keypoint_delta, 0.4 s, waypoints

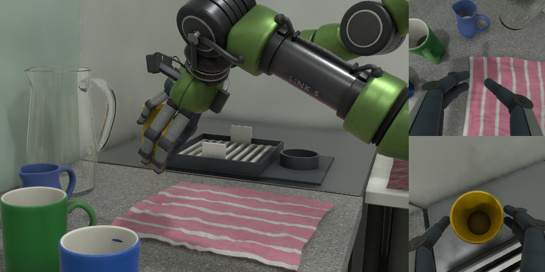R -102 233 1322, -50 77 41, 63 0 77, 94, tips 0 -56 145, 12 55 147, -12 55 147. L -56 196 779, -44 88 16, 38 2 93, 26, tips 0 22 146, 12 -21 146, -12 -21 146. Base. Camera 323, 1 21 98, 100 -3 0

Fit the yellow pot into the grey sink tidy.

R500501501506500507493500492t500504500i500496500m500496500 L500500500502500503498500495t500500500i500500500m500500500 B500500500
